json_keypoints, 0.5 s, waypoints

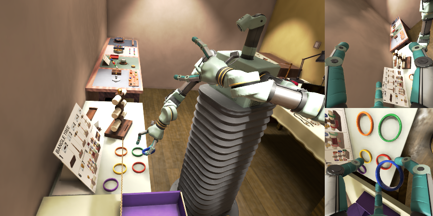R 504 -87 116, 49 -5 -87, -63 67 -39, 82, tips 0 -47 147, 43 24 146, -43 24 147. L 445 121 668, 1 -100 -7, -92 2 -40, 142, tips 0 82 147, 71 -41 147, -71 -41 147. Base. Camera 913 712 890, -45 -74 -49, -88 46 11
{"right": {"points": [445.1, -80.8, 220.7, 535.9, -120.6, 136.1, 471.5, -53.0, 96.2], "thumb": [0.0, -47.2, 146.7], "index": [43.2, 23.8, 146.5], "middle": [-43.5, 24.0, 146.6]}, "left": {"points": [443.7, 240.8, 676.5, 370.8, 122.4, 636.1, 519.5, 119.8, 700.6], "thumb": [0.0, 82.0, 146.6], "index": [71.1, -41.1, 146.5], "middle": [-71.1, -41.0, 146.5]}, "base": [0.0, 0.0, 0.000]}

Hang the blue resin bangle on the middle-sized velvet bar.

{"right": {"points": [387.4, -196.4, 234.6, 443.8, -254.2, 135.9, 429.0, -171.0, 116.7], "thumb": [0.0, -47.6, 146.2], "index": [29.2, 20.8, 145.5], "middle": [-28.2, 20.9, 144.6]}, "left": {"points": [443.4, 240.5, 677.4, 371.3, 122.1, 635.4, 519.3, 119.6, 701.3]}, "base": [-0.1, 0.5, 0.000]}
